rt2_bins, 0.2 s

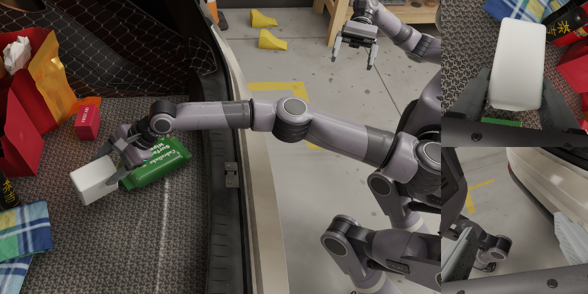R 380 -43 230, -37 85 -37, 91 41 6, 94. L 624 679 166, 41 62 -67, 90 -15 41, 58. Camera 23 921 886, 46 -50 -74, -73 -68 0

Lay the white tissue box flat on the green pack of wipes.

0 128 128 128 128 128 128 0 135 125 130 115 105 137 122
